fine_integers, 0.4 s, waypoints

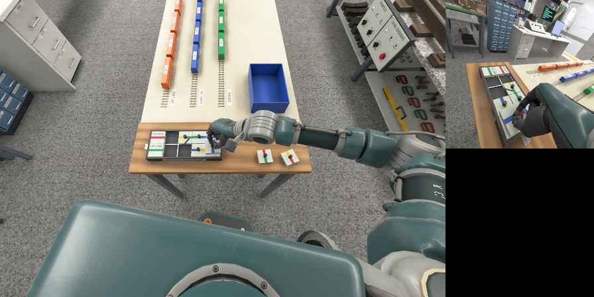R 375 91 98, -22 26 -94, 59 80 8, 0, tips 15 38 124, 15 63 125, 7 44 71, -10 41 63, -21 39 57. Base. Head 11 66. Camera 112 8 676, 40 8 -91, 19 -98 0
37494,9065,9762,-8665,-26997,-2556,16,1535,3836,12380,1516,6329,12528,669,4377,7062,-981,4050,6265,-2122,3949,5666,0,0,0,1892,11506

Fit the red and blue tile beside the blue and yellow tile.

37397,12089,9832,-2283,-28000,-1582,0,1583,4079,12311,1530,6152,12489,664,4369,7042,-992,4063,6244,-2056,3938,5724,-2,0,-1,1892,11506
